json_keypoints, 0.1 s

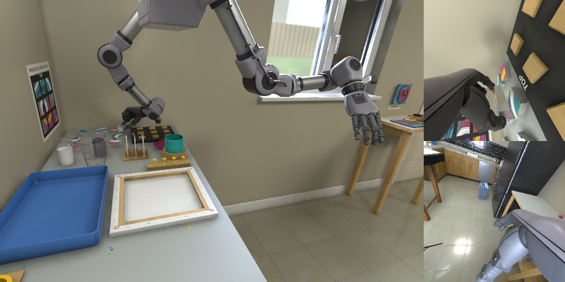R 557 -412 251, 28 -10 -95, -47 -88 -5, 96, tips 15 -12 123, 26 105 124, 5 106 125, -16 106 122, -40 102 103. L -159 394 71, -78 -13 -62, 23 -97 -9, 33, tips 15 -14 124, 23 -79 126, 5 -45 63, -12 -43 55, -28 -40 51. Base. Camera -204 -852 474, 39 84 -37, 92 -39 6
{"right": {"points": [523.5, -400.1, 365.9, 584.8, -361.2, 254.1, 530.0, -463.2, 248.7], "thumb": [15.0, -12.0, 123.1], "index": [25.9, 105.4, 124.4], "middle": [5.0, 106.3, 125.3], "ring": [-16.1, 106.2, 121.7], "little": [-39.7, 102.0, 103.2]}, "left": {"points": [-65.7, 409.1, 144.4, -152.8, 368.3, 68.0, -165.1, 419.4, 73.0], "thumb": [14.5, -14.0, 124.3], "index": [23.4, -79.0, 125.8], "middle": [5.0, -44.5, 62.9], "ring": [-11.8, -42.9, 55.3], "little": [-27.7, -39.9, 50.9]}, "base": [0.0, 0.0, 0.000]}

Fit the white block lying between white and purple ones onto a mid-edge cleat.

{"right": {"points": [523.5, -400.1, 365.9, 584.7, -361.1, 254.1, 529.8, -463.2, 248.7]}, "left": {"points": [-48.4, 400.3, 146.6, -141.7, 385.1, 70.4, -143.7, 422.0, 74.6], "thumb": [16.8, -29.0, 122.3], "index": [22.4, -63.7, 123.5], "middle": [5.0, -44.5, 62.8], "ring": [-11.6, -42.1, 55.9], "little": [-27.5, -40.0, 50.8]}}
